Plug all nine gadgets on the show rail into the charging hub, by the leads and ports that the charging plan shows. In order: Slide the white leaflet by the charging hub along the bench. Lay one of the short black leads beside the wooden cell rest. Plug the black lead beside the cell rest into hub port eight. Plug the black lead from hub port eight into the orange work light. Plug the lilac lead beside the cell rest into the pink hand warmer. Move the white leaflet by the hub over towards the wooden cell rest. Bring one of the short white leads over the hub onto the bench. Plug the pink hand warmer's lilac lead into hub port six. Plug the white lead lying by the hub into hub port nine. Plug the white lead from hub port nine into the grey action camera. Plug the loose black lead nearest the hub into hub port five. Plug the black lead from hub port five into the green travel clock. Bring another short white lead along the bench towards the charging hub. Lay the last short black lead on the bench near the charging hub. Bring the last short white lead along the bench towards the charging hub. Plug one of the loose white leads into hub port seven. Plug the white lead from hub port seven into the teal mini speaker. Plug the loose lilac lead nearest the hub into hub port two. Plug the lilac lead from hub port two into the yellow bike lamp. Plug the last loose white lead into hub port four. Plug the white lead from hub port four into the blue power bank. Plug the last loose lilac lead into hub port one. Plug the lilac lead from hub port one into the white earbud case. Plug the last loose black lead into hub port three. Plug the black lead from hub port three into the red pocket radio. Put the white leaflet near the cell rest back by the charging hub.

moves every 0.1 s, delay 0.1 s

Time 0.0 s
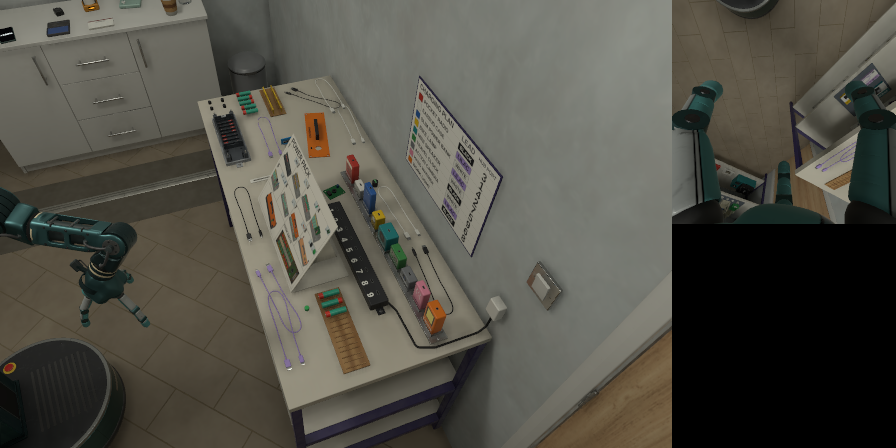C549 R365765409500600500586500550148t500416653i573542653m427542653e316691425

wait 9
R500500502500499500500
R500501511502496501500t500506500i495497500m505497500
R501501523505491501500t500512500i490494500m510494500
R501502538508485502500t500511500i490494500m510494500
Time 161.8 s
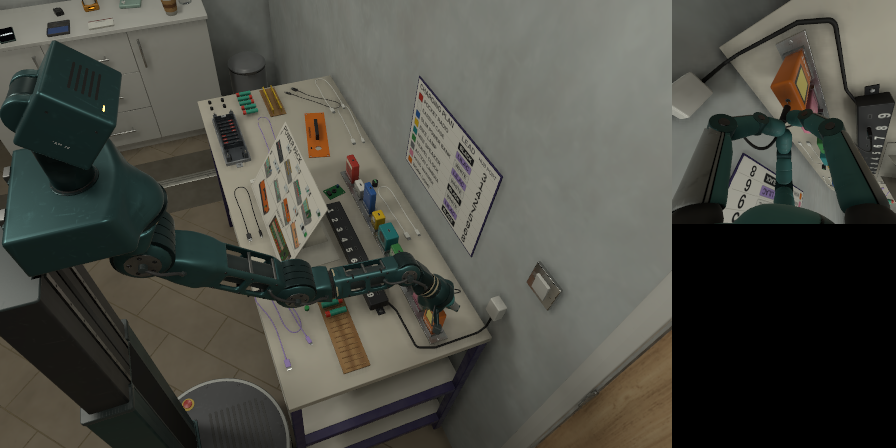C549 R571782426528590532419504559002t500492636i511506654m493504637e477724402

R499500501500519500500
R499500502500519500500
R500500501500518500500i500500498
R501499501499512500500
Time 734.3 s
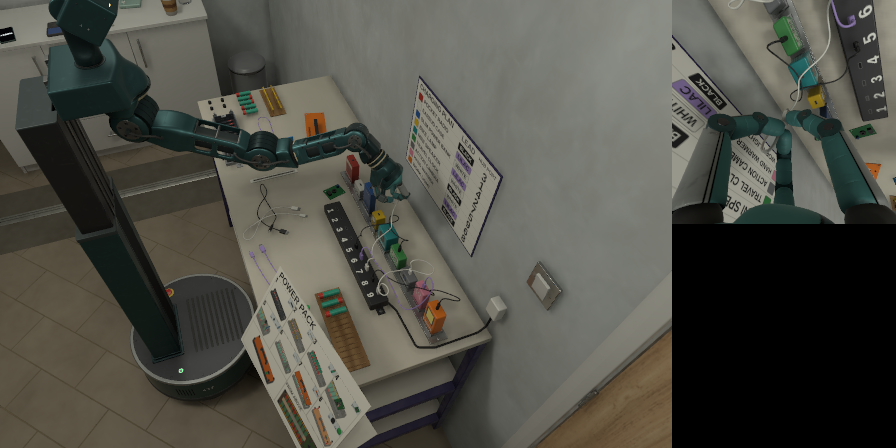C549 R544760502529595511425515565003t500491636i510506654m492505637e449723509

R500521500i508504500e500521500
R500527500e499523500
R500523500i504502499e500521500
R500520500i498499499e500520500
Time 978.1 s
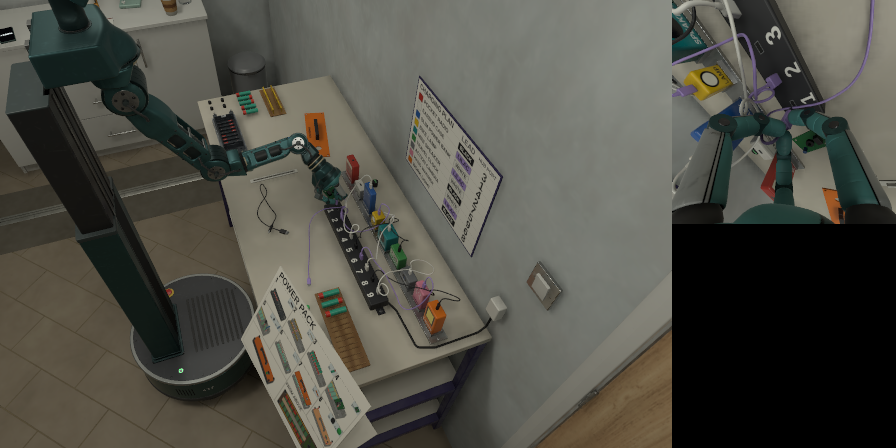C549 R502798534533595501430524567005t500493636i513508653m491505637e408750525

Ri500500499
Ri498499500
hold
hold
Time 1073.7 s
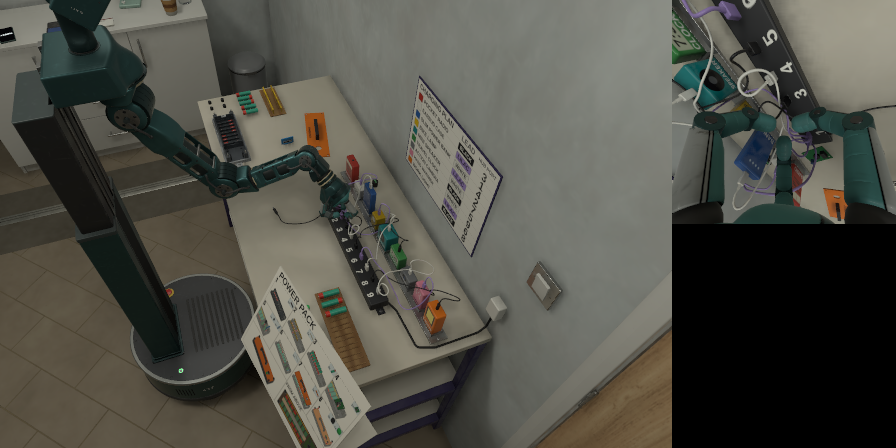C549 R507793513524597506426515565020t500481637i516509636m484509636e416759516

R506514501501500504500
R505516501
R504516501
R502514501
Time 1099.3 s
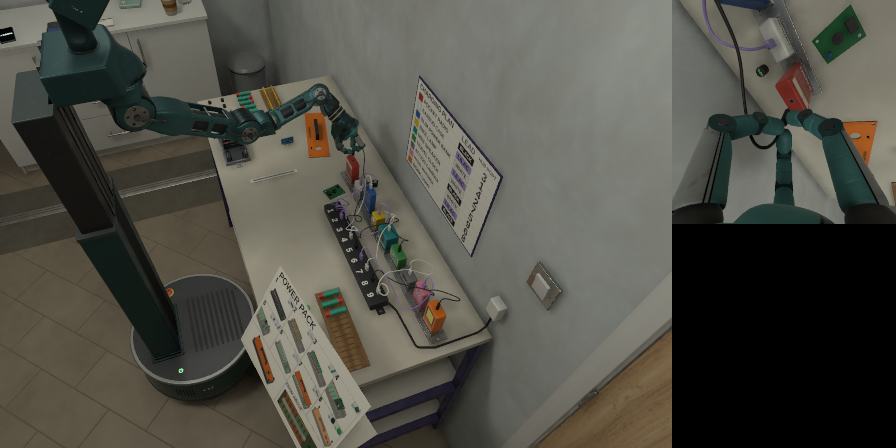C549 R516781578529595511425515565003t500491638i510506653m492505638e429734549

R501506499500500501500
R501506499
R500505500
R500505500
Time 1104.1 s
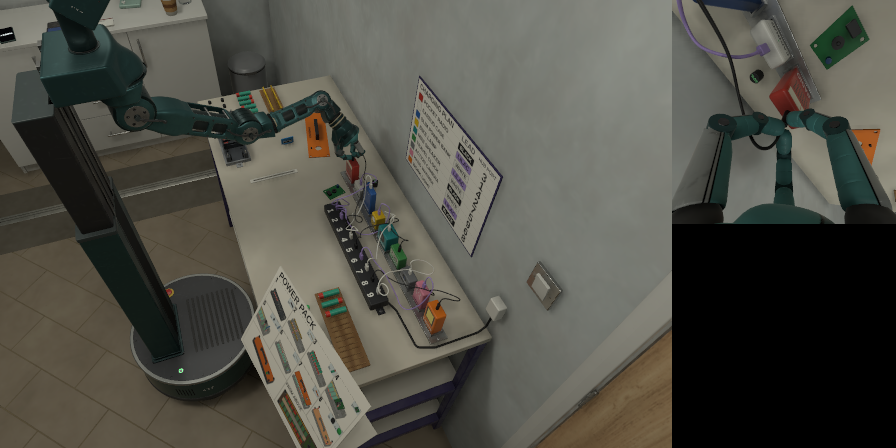C549 R516787578528596511425514565003t500491637i510506647m491505638e430733549

R500500500t500487500i508505492m490506498
Rt500494500i505503498m494503500
Rt500500501m499501500
Rt500503500m501499501
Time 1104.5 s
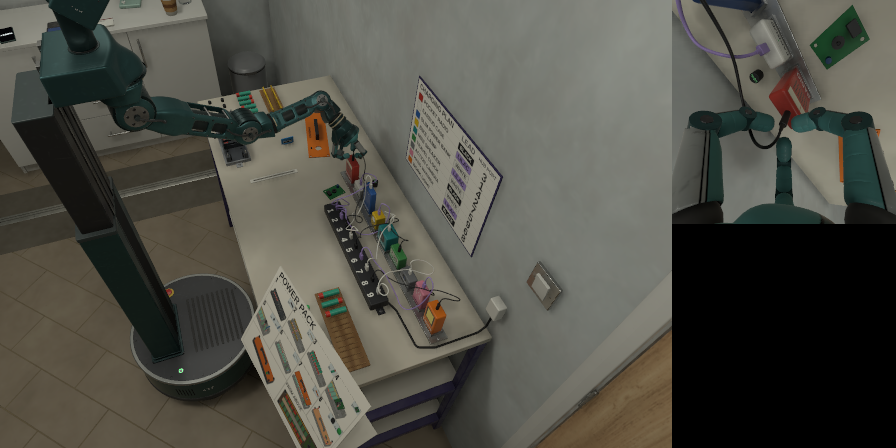C549 R516788578528595511425514565022t500480636i516509637m483510636e430733549

Rt500502500
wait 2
R499498500
R498495499
R497490499
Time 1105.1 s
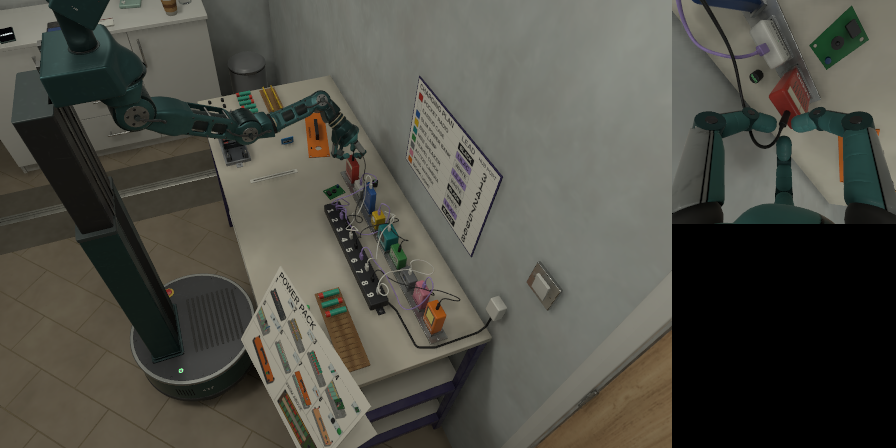C549 R515787578528595511425514565020t500482636i516509637m484509636e430734549

R496486498
R495480498
R493476497
R492471497
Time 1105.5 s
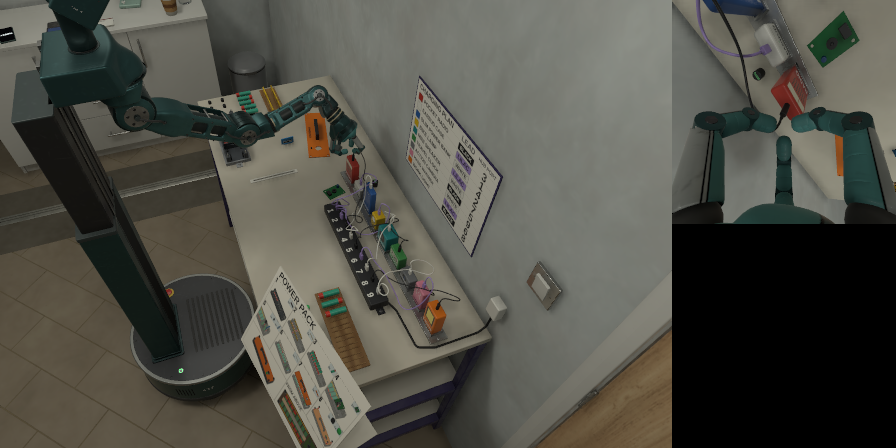C549 R514780577528595511425514565020t500482636i516509637m484509636e428736548

R491471496
R494481498
hold
R500500500
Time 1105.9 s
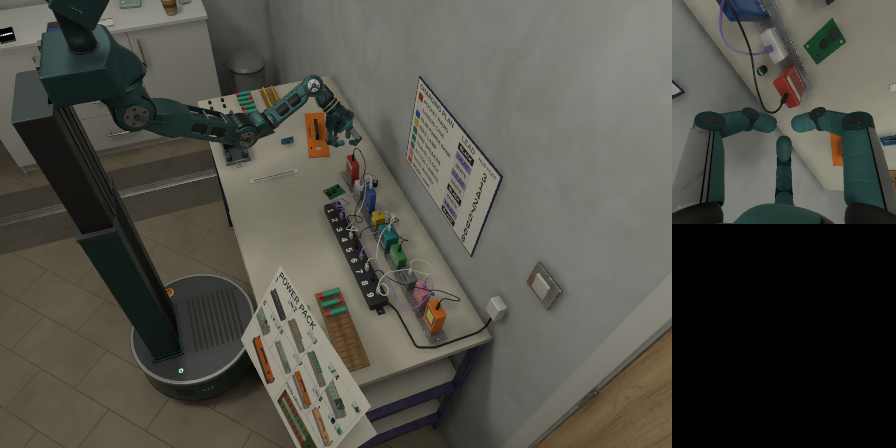C549 R511771576528595511425514565020t500482636i516509637m484509636e427737548

hold
hold
R500495499e501495500
R500488500e501487500
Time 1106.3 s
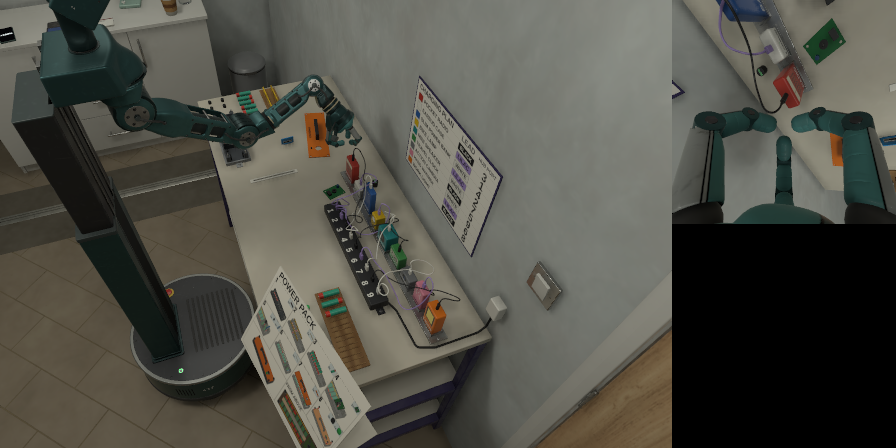C549 R511771576528596511425514565020t500482636i516509637m484509636e427737548

R500480500e501480500
R500475500e501476501
R500471500e501475501
R500474500e501476501
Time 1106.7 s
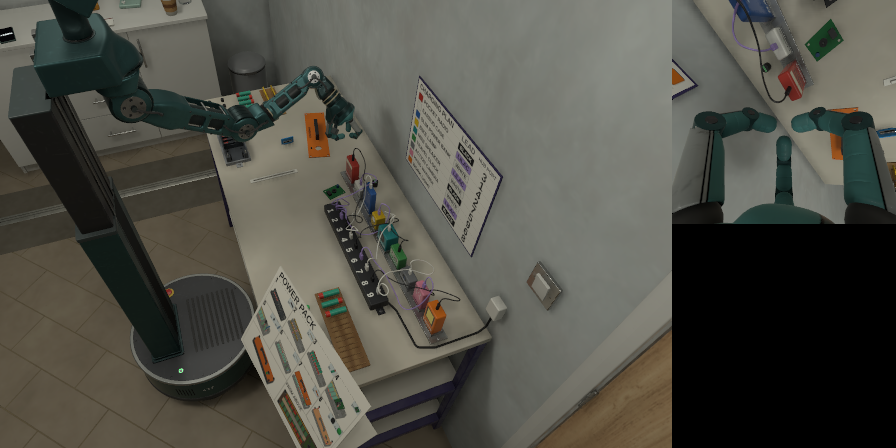C549 R511762576528595511425514565020t500482636i516509637m484509636e428730548

R500477500e501477500
R500479500e500478500
R500479500e500478500
R500483500e499479499
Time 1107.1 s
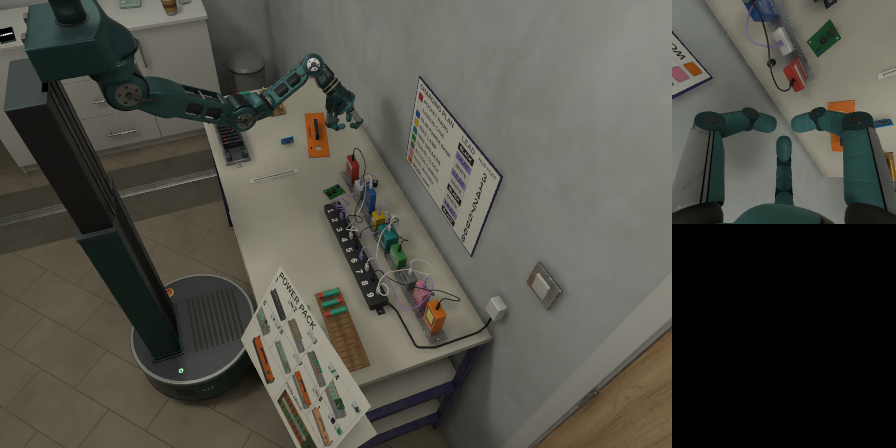C549 R511752576528595511425514565020t500482636i516509637m484509636e428720548

R500491500e499486499
hold
hold
R500499500
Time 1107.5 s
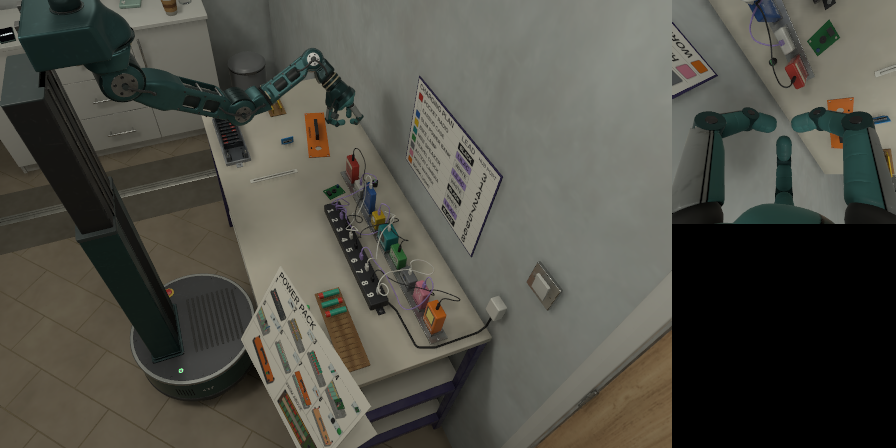C549 R511749576528596511425514565020t500482636i516509637m484509636e427714548

hold
hold
R496501495502502500500
R490503489505506500500
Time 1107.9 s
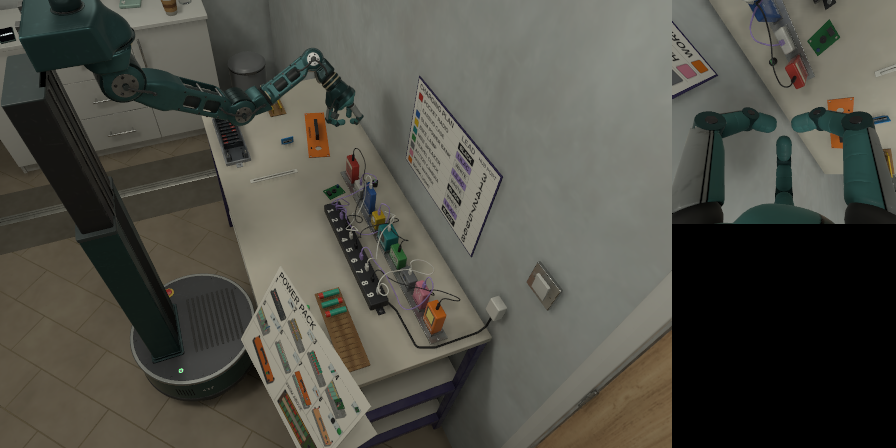C549 R511749576528595511425514565020t500482636i516509637m484509636e427715548

R482507478509512499500
R474510470512518498500
R470514462515521498500
R470516458516522497500
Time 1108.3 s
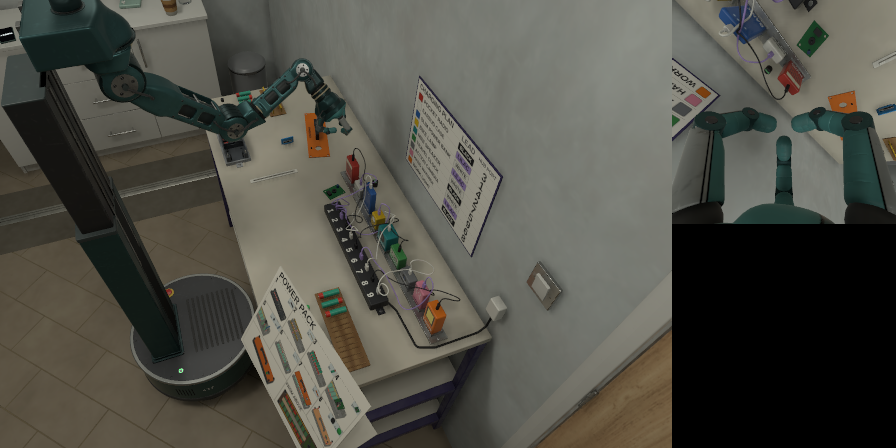C549 R503752566533593518440506580020t500482636i516509637m484509636e421724542

R473518455517522497500
R477520454517522497500
R482523453516523496500
R487525453516523496500
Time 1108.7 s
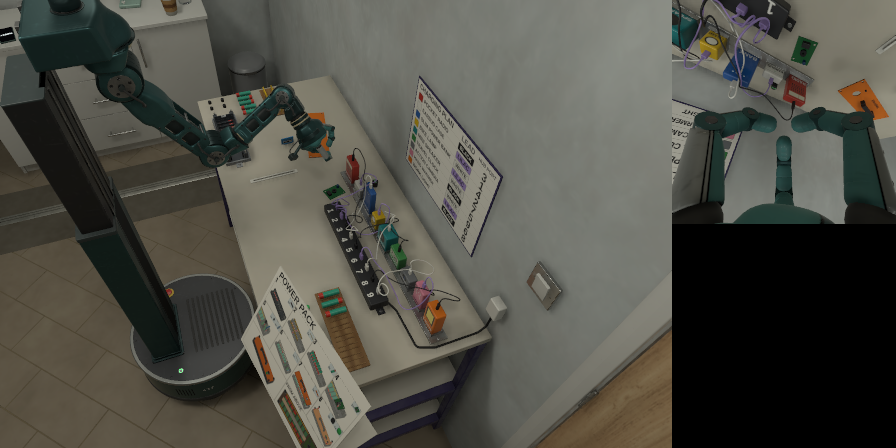C549 R492759548545585528468486594020t500482636i516509637m484509636e408738529

R492527453516523496500
R496528454516523495500
R500530455515522494500
R503531456516523494500
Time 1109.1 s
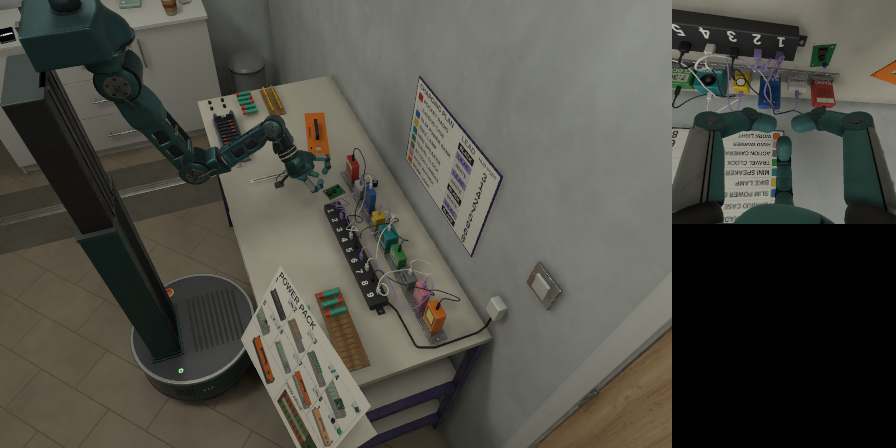C549 R490770528560574529497465594020t500482636i516509637m484509636e396746518

R507532457516523494500
R509532458516523493500
R509529462515521493500
R509524468513518494500
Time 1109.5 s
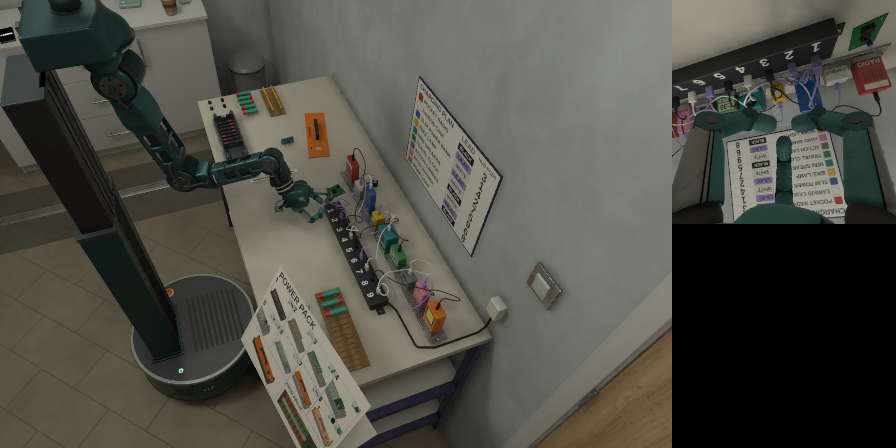C549 R493783510576561523522443580020t500482636i516509637m484509636e388748512

R507517476510514496500
R505512483507510497500
R503507490504506498500
R502504495502504499500
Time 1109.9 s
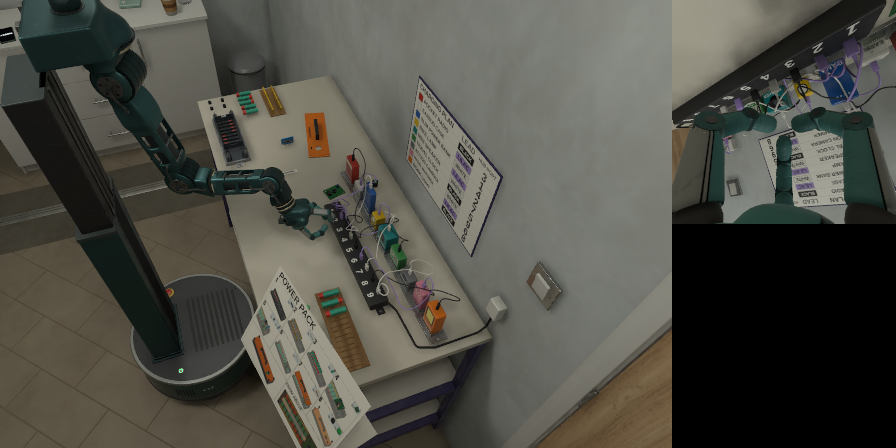C549 R496790501583554516531432566020t500482636i516509637m484509636e388748510

hold
hold
hold
R500500500
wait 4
R502498490498501499500
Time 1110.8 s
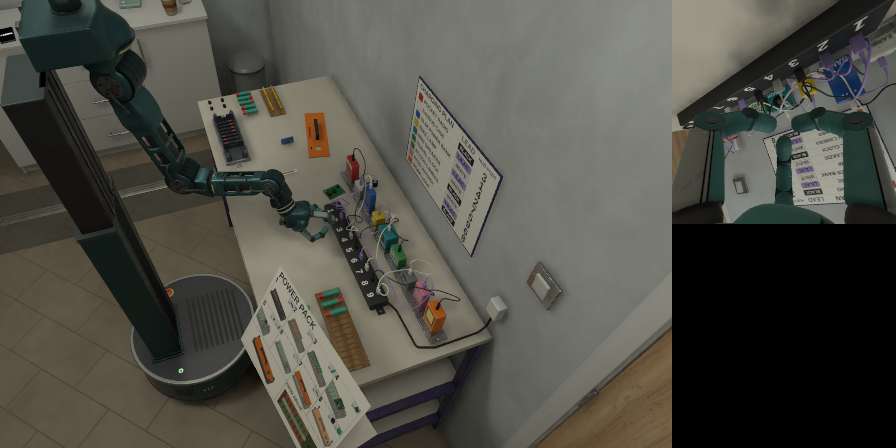C549 R496791500583553515533431565020t500482636i516509637m484509636e388748510

R505496478495501497500
R509494464492502495500
R512494455490503494500
R515493451490504494500
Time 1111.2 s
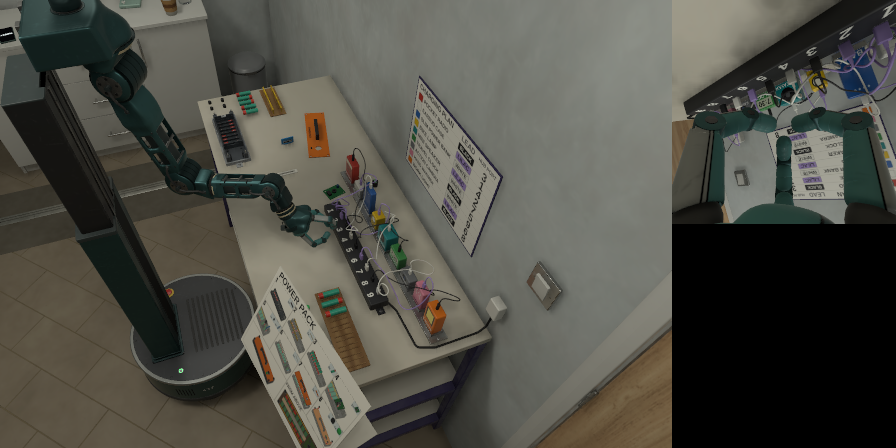C549 R498789492586551510531434568020t500482636i516509637m484509636e389748508

R516493450489503495500
R518494451489503495500
R519495452490502496500
R520496452491502496500
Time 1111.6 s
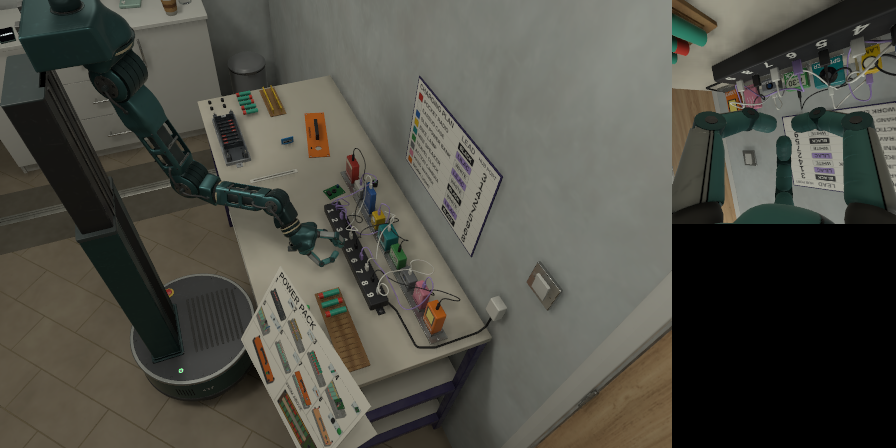C549 R505786470590545500529443577020t500482636i516509637m484509636e396745504

R521496453491501497500
R519497459493500498500
R516497467494500499500
R511498476496500500500
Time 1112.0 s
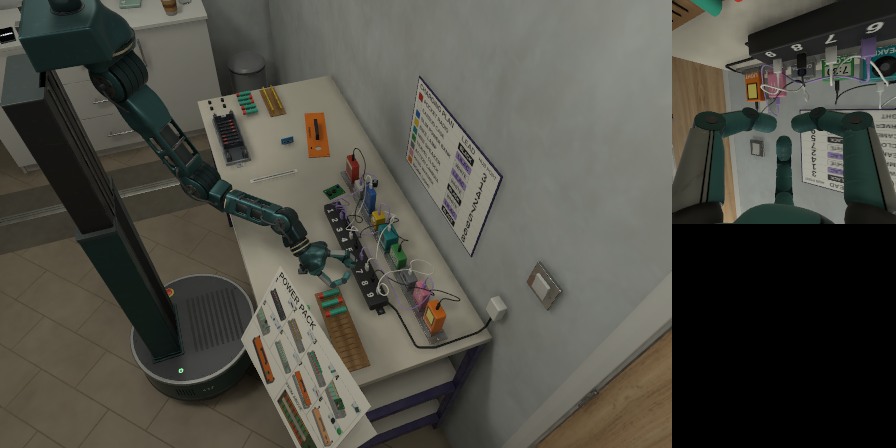C549 R514784451591540494527451583020t500482636i516509637m484509636e406739495

R507498484497500500500
R504499491
R502499495
hold
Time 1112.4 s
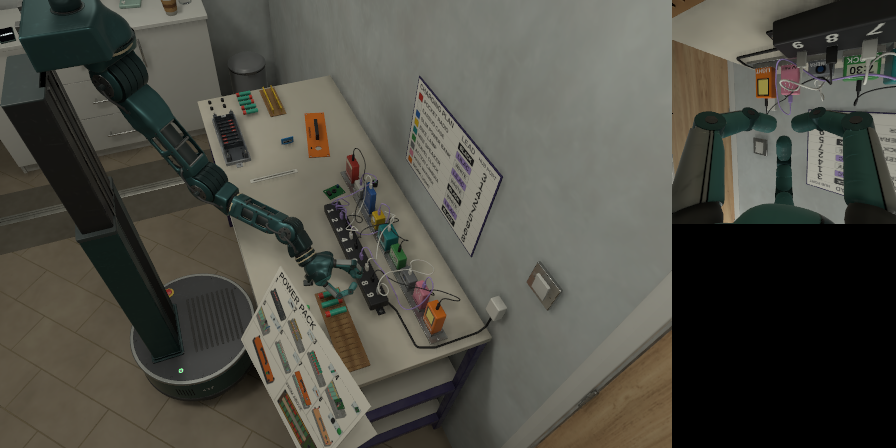C549 R517784443592539493526455585020t500482636i516509637m484509636e412735491

hold
hold
hold
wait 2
R500493501503505496500t500494500i505503500m495503500
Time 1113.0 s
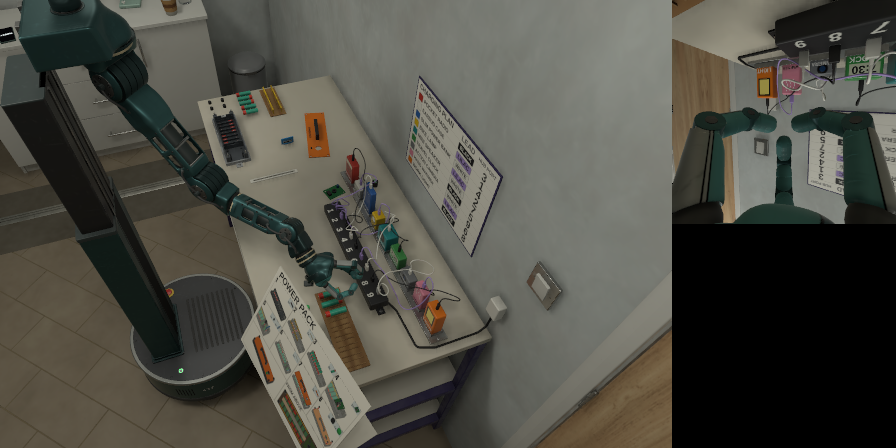C549 R517784443592539492527455585020t500482636i516509637m484509636e412735490

R499484501508510492500
R497474501513515487500
R496467501516519483500
R494463500518521482500
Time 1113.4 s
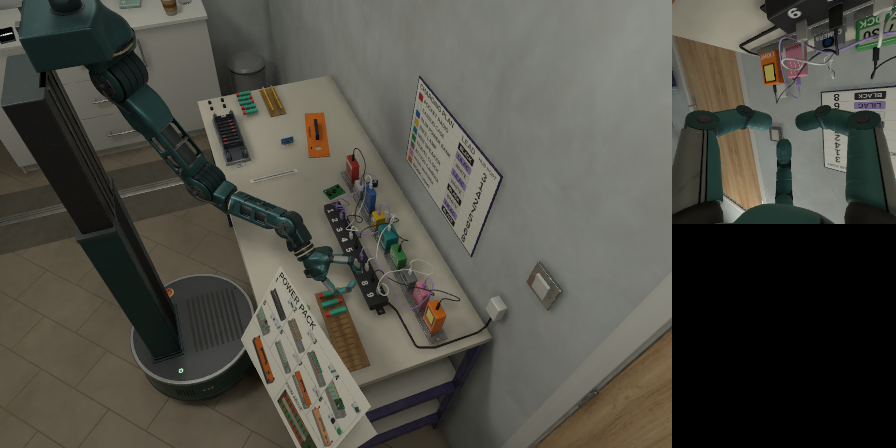C549 R517776443594528482532440573031t500476636i520512637m479512636e409737493

R494462497518521481500
R493462493518521481500
R492464490519521482500
R492464487519521482500
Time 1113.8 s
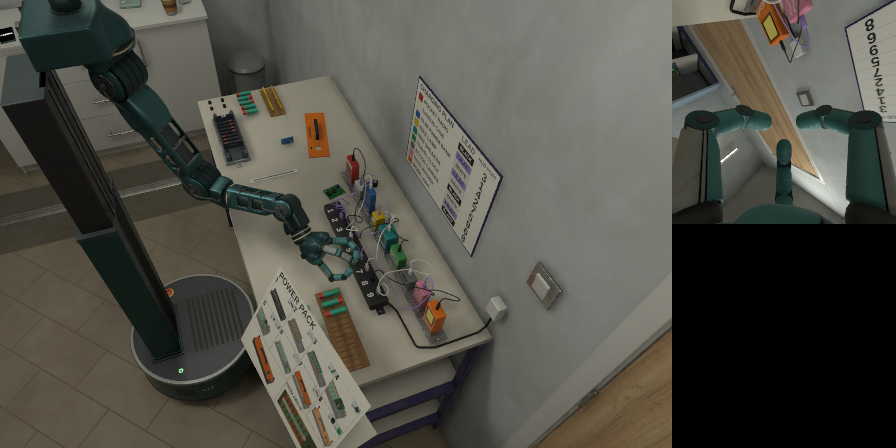C549 R514760440590511458531416544032t500476636i521512637m479512636e406740497

R493466484519521482500
R492468479519522482500
R492472476519522483500
R492475472520522483500
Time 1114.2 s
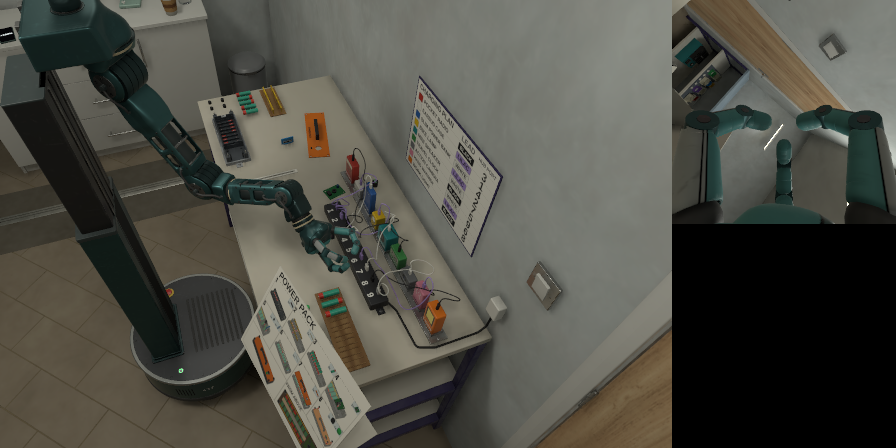C549 R510746432575505434516402511032t500476636i521512637m479512636e408739496

R492479469520522484500
R492484467520522484500
R492488465520522484500
R492493464521521485500
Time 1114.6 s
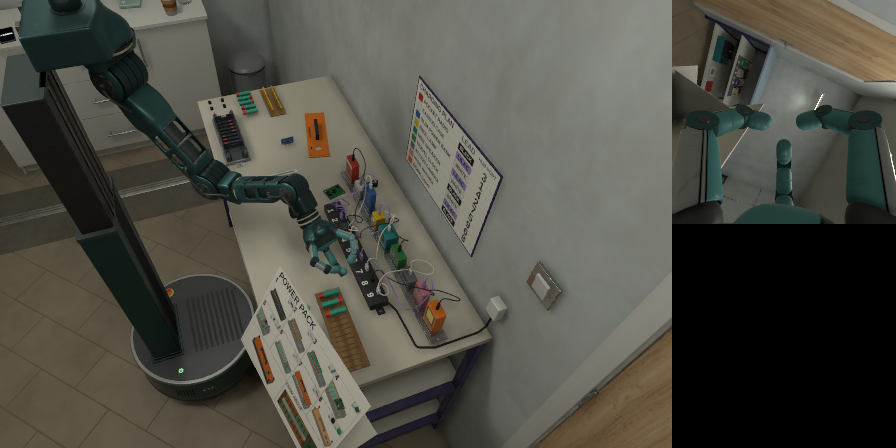C549 R506738419553512416490402481032t500476636i521512637m479512636e415733491

R491497463522521486500
R491502463522521486500
R490507464522521486500
R489511465522521486500
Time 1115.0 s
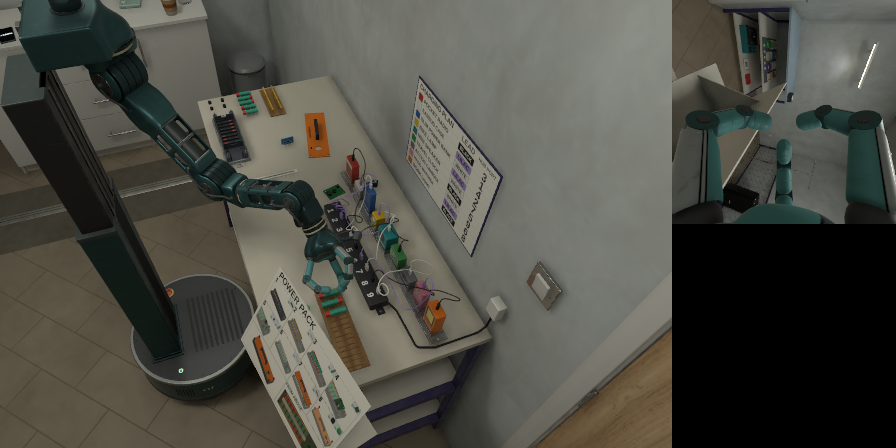C549 R501738403529530409462417460032t500476636i521512637m479512636e422724482

R489514467522521486500
R490514473520518488500
R490514480516514490500
R492511486512510493500
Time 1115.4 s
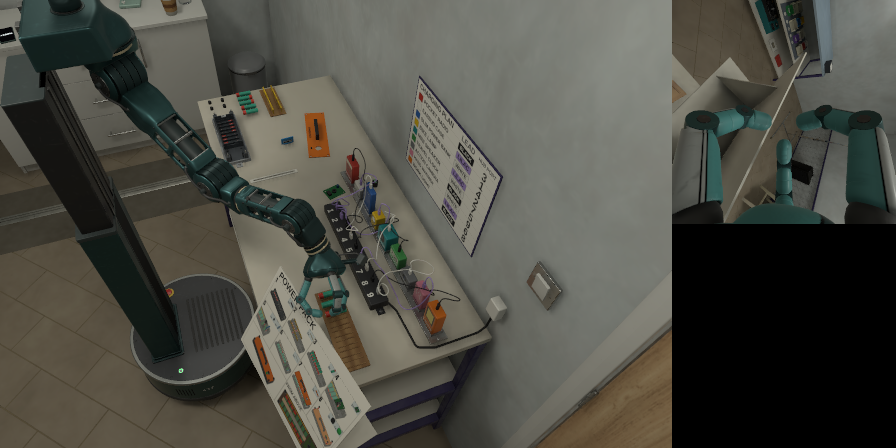C549 R497744391512553416436440453032t500476636i521512637m479512636e425713471

R494508491508507495500
R497504495505504497500
R499503499502502498500
R500500500501501499500
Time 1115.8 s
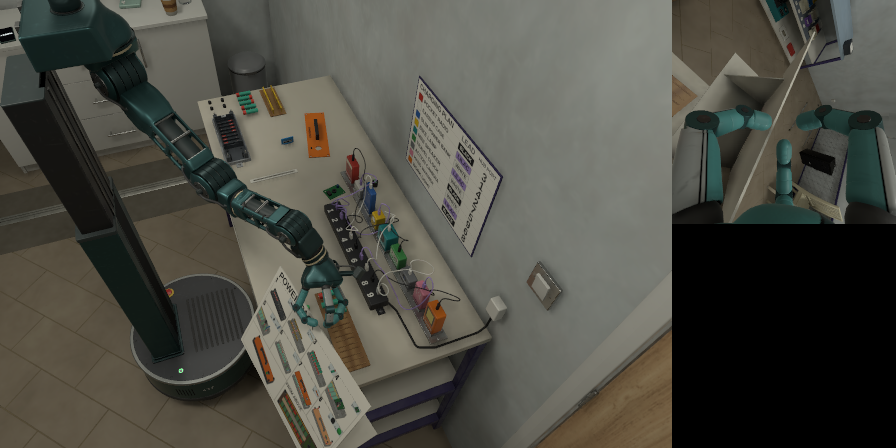C549 R494748387508561421427449453032t500476636i521512637m479512636e425709466

R500500500
hold
hold
hold
R497505498
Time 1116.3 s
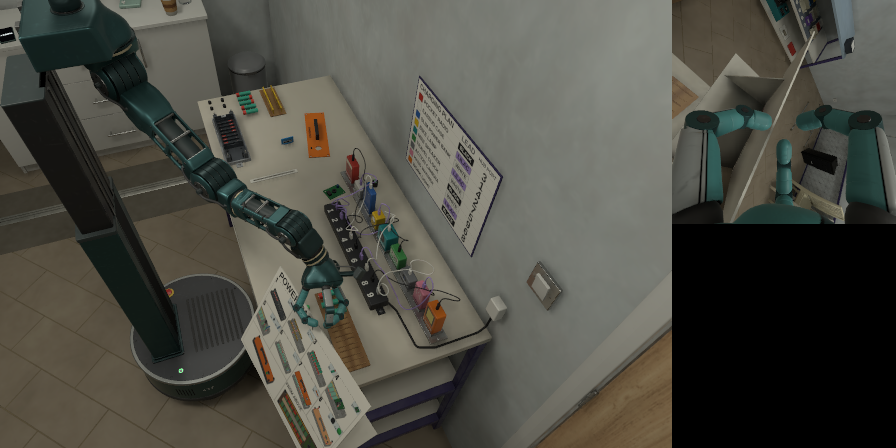C549 R494748387508561421427450454032t500476636i521512637m479512636e425708466

R493511496
R490517495
R490519494
R491519495
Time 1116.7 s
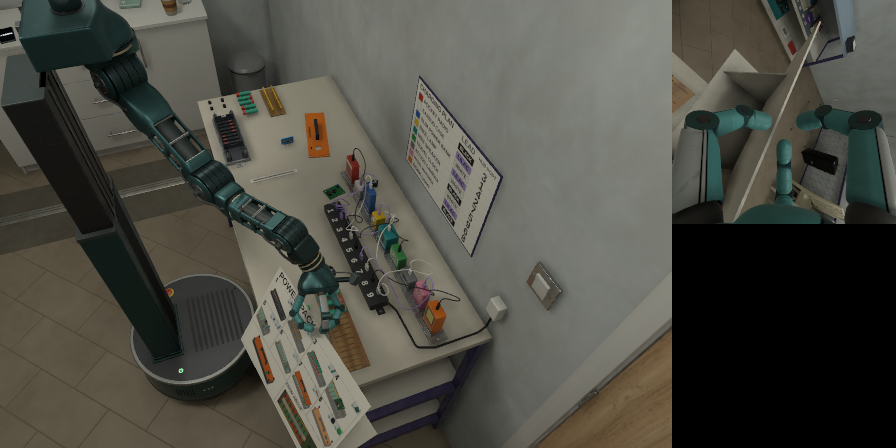C549 R491753386508561421427450454032t500476636i521512637m479512636e424710465

R493515496
R495511497
R496508497
R497505499
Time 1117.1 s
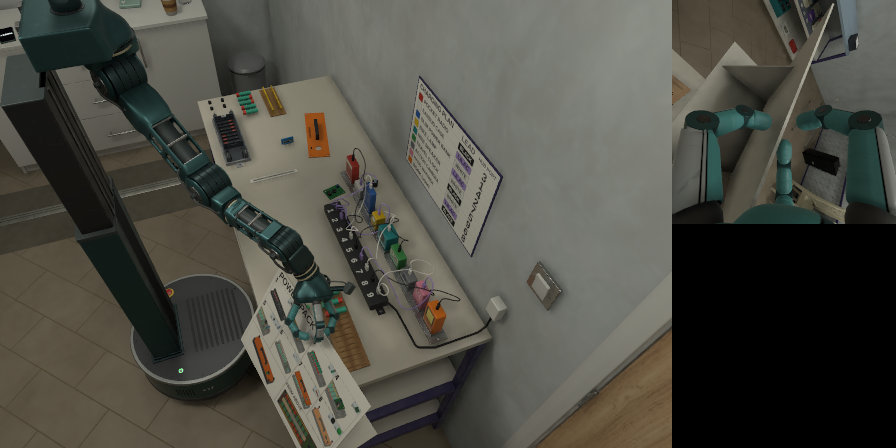C549 R489759384508561421427450454032t500476636i521512637m479512636e422712465

hold
R500500500
hold
R500500500
hold
Rt500504500i497499500m502499500
Rt500506500i496497500m504497500
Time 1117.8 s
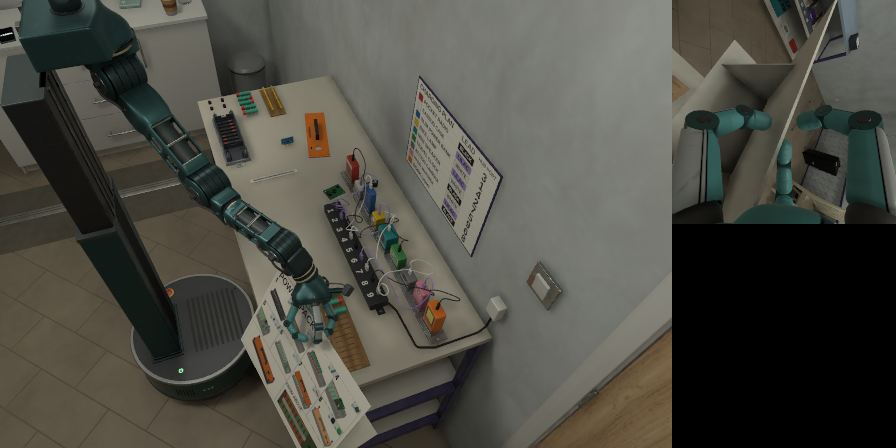C549 R488760384508561421427450454032t500476636i521512637m479512636e421712465

hold
Rt500504500i495497500m504497500
Rt500503500i495497500m504497500
Rt500503500m504497500
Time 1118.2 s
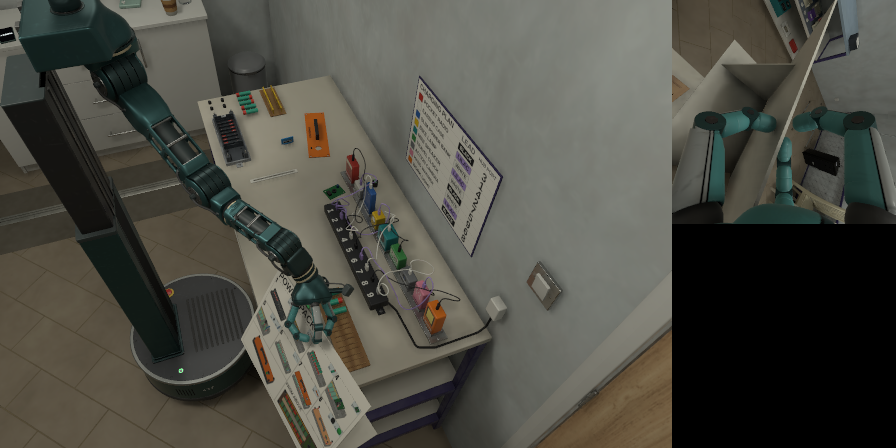C549 R488760384508561421427450454022t500482636i517510637m483510637e421712465

Rt500504500i495497500m504497500
Rt500499500i495497500m504497500
Ri495497500m504497500
Ri495497500m505497500
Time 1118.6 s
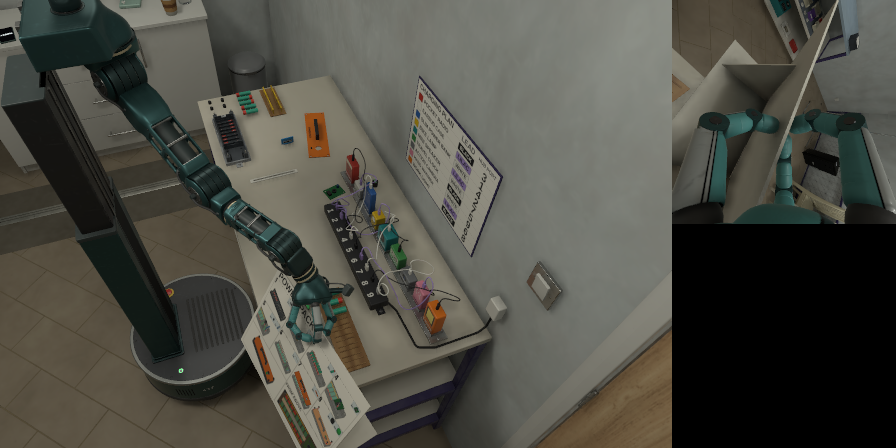C549 R488760384508561421427450454012t500485637i511506637m488507637e421712465

Ri495497500m505497500
Ri496497500m505497500
Rt500501499i499499499m501499499
Rt500506497i494496494m506496494
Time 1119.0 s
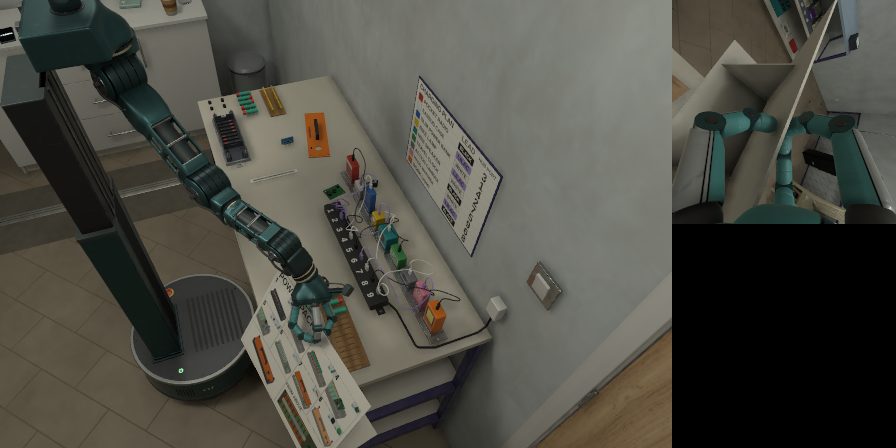C549 R488760384508561421427450454006t500482637i506504638m492504638e421712465

Rt500503500i497498499m504498499
Rt500502499i496497497m504497497
Rt500506496i489494491m511494491
Rt500512491i482489481m518490482
Rt500513490i480488479m520489480
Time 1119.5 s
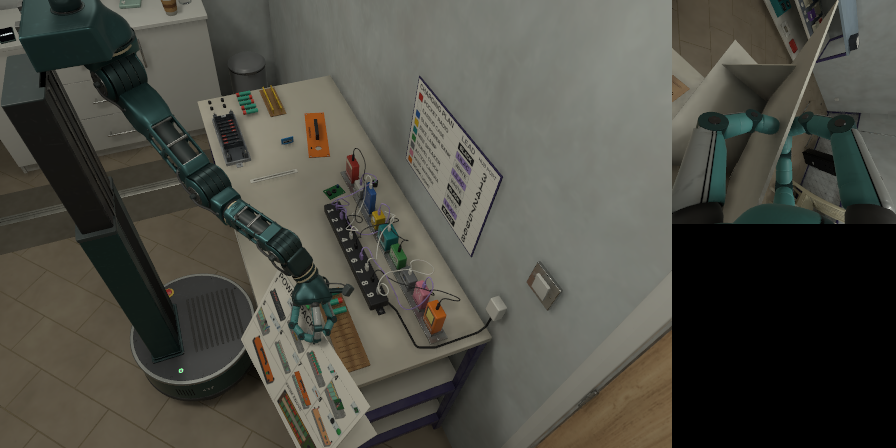C549 R488760384508561421427450454002t500486635i505503637m494504637e421712465

Rt500513491i479488480
hold
Rm520488480
Ri479488479
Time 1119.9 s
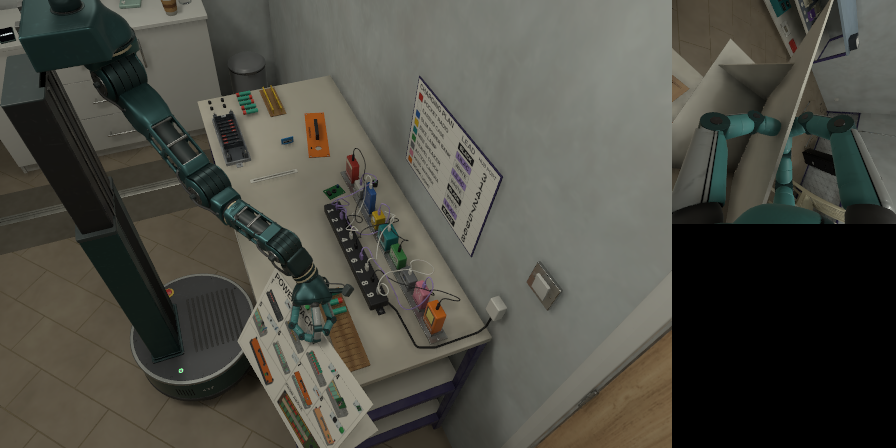C549 R488760384508561421427450454000t500488635i505503637m494503636e421712465

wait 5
R498499499500500499500
R497498498501500498500
R493497496502500497500
R490495493503500496500
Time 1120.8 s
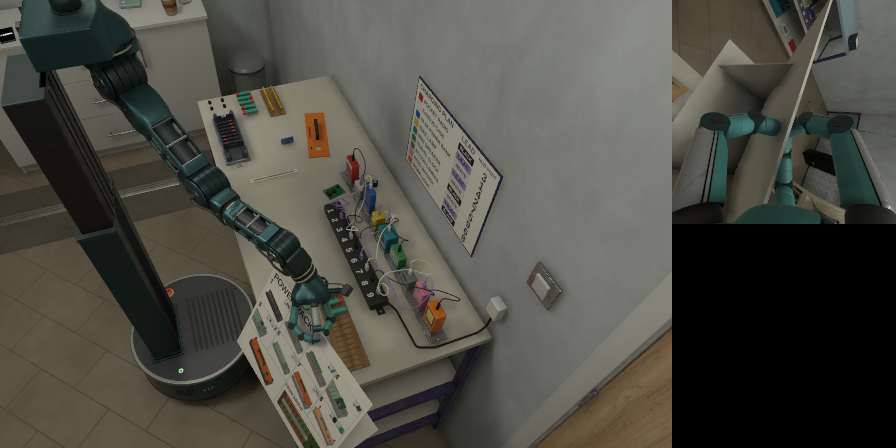C549 R488759383509561421426451454000t500488635i505503637m494503636e421713465

R486493491504500494500
R485493489505500493500
R482493488506500492500
R481493487506500491500
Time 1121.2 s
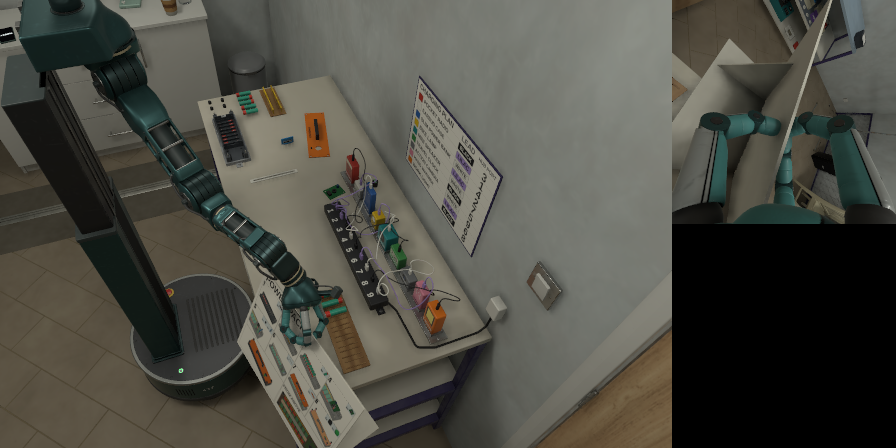C549 R483757380513564425423459451000t500488635i505503637m494503636e416716462

R480494486506500491500
R481494486506500492500
R481495487506500492500
R483496488506500492500
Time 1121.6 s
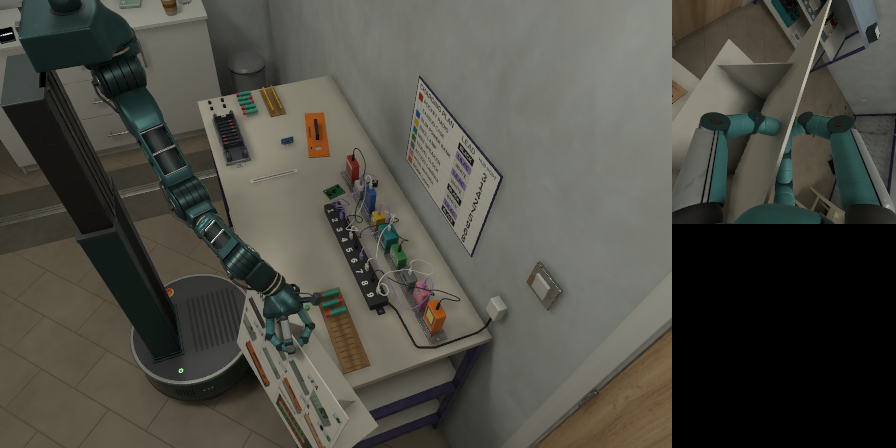C549 R475755374521569430419473448000t500488635i505503637m494503636e409717458

R485498490505500493500
R488498492504500495500
R491499495502500496500
R495498497
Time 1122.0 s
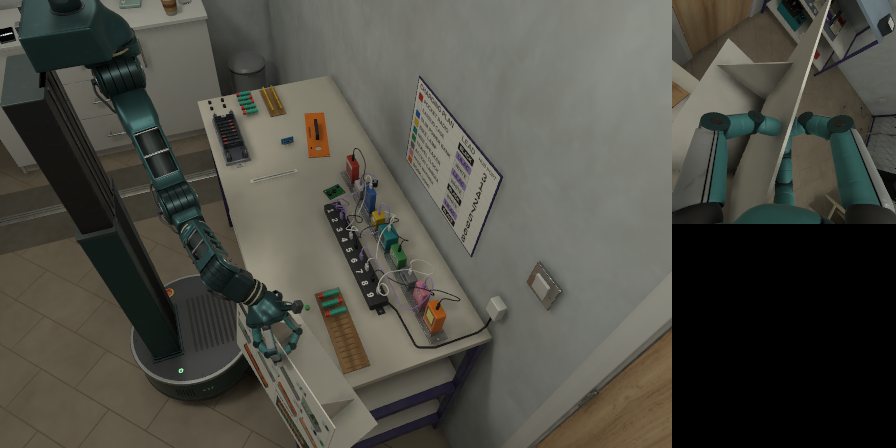C549 R469754370528571436417485447000t500488635i505503637m494503637e403717454

R497496499501500499500
R499491500
R499484500
R499479500
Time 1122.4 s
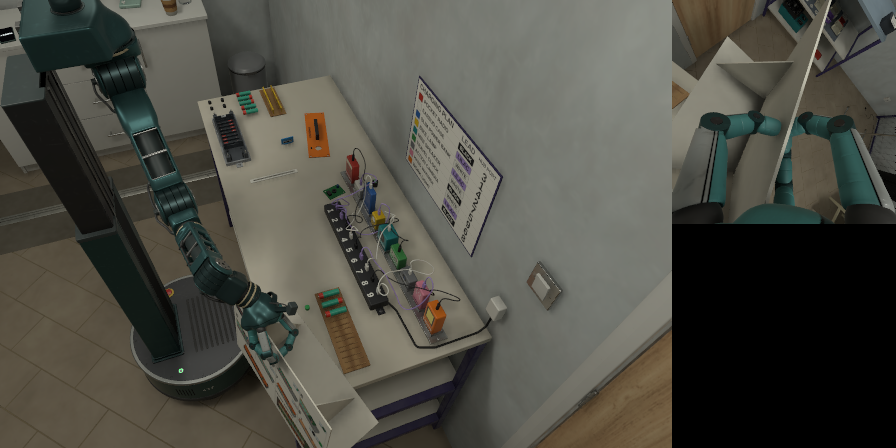C549 R468753369530571436416487447000t500488635i505503637m494503637e402717453

R499476500
R499477501
R499481500
R499487500
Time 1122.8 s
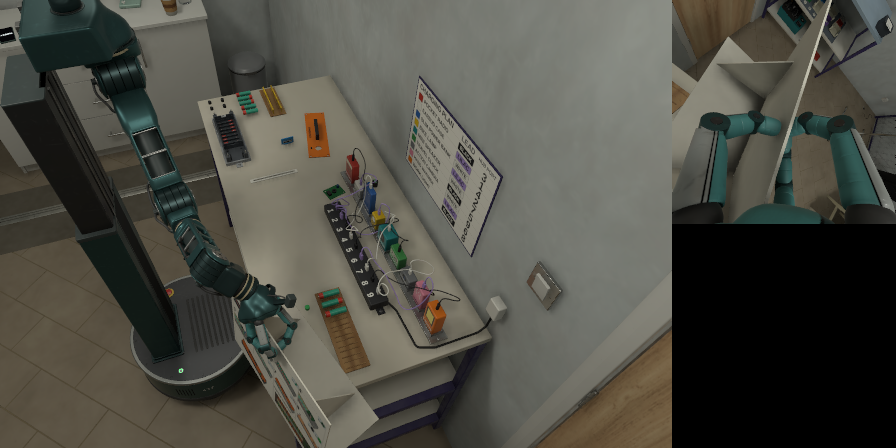C549 R467744369530571436417487447000t500488635i505503637m494503637e403715452

hold
R500497501
hold
hold
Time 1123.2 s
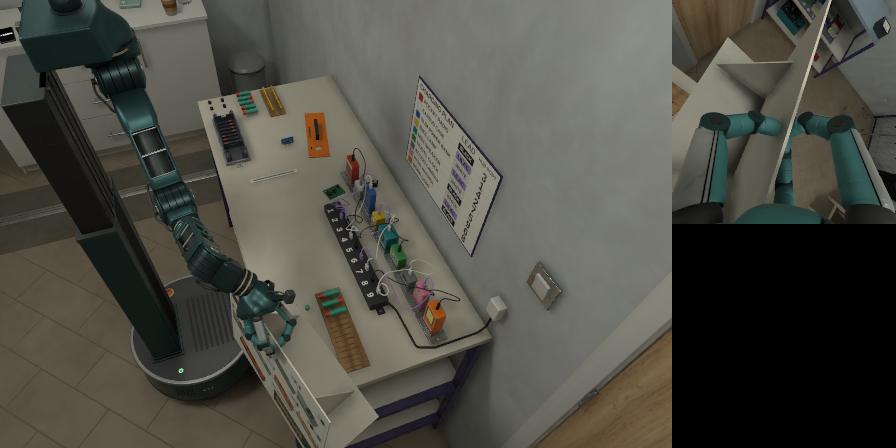C549 R467741369530571436416487447000t500488635i505503637m494503637e403714452

hold
hold
hold
hold
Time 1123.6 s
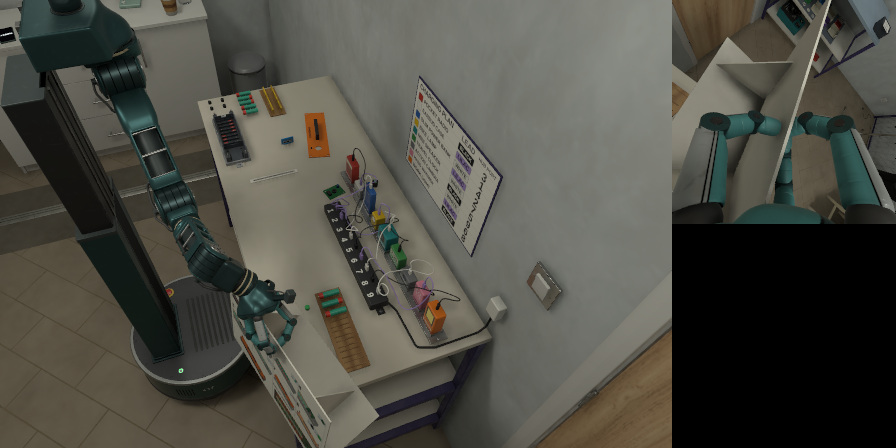C549 R467741369530571436416487447000t500488635i505503637m494503637e403714452

R500499503
R500499505
R501499509
R501498512
